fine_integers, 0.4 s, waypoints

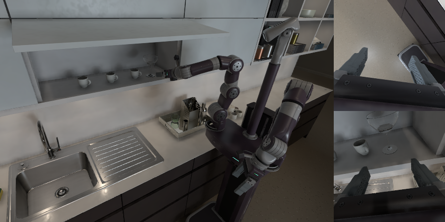R 278 -495 626, 0 -94 -34, -100 0 -1, 94. L 352 215 381, 34 -22 -91, -73 -67 -11, 94. Camera 932 476 1042, -50 -70 -51, -83 55 5
27793,-49531,62568,14595,-14677,10287,9363,35244,21498,38052,27473,-12453,6377,9400

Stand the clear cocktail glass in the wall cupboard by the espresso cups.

done
